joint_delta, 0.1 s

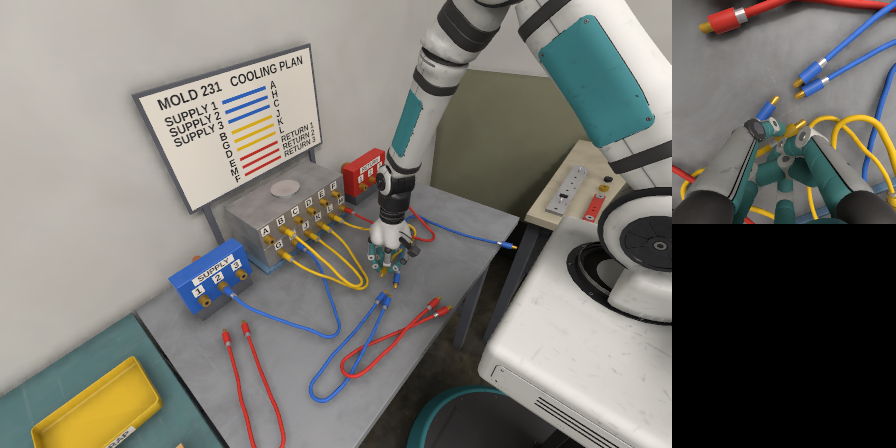R joints 6 38 123 21 22 -39, 468 -10 56, -2 14 -99, 98 22 1, 16, tips 0 -10 146, -15 4 119, 9 16 151, -9 16 148, 21 7 91. Torso joints 774. Base. Camera 140 459 678, 57 -53 -63, -73 -68 -9

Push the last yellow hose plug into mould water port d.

R496497471495513646485t500521485i499501498m493484492r508485491l500499503 B500500500
